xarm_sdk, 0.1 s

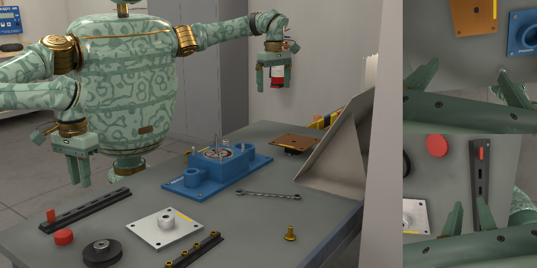R 456 -362 101, 0 1 -100, -94 -34 0, 26. L 420 362 212, 0 0 -100, -17 -99 0, 103. Base. Camera 1332 -673 491, -75 58 -31, 62 78 -4
right.set_servo_cartesian([456.2, -362.2, 101.0, -179.8, 0.3, -70.1])
right.set_gripper_position(199)
left.set_servo_cartesian([419.7, 361.7, 211.9, -179.9, 0.1, -9.6])
left.set_gripper_position(799)
base.move(0.0, 0.0, 0.0)

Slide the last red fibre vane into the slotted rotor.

right.set_servo_cartesian([448.6, -414.0, 92.5, -180.0, -0.2, -76.6])
left.set_servo_cartesian([419.7, 361.6, 211.9, -179.8, 0.1, -9.6])
